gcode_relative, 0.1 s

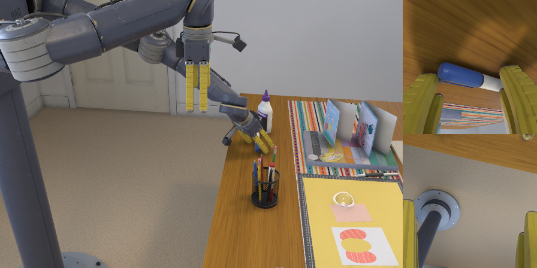R 716 -206 406, 0 0 -100, 15 -99 0, 110. L 834 267 15, 37 41 -83, -74 67 0, 68. Camera 926 -1111 848, -19 84 -50, 98 21 -1

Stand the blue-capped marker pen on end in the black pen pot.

T1 G91 G1 X0.0 Y-0.1 Z0.0
T2 G91 G1 X-1.0 Y-1.2 Z0.2 A0.0 B0.0 C0.0 S57.6
